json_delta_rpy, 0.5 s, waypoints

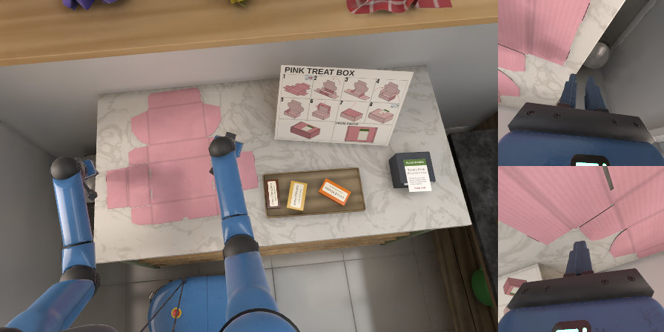R 668 -165 49, 41 -10 -91, 35 94 6, 0. L 577 327 74, 23 13 -96, -37 93 4, 20. Base. Camera 178 -208 1292, 31 -1 -95, -5 -100 0

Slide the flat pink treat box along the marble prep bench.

{"right": {"position": {"x": 13.2, "y": -18.3, "z": -12.6}, "rotation": {"roll": -2.5, "pitch": 1.8, "yaw": -2.4}}, "left": {"position": {"x": 61.3, "y": -79.4, "z": -34.8}, "rotation": {"roll": 1.5, "pitch": -8.4, "yaw": 10.9}, "grip": 0.00}, "base": {"forward": 0.1, "left": -0.2, "turn_left": 0.0}}
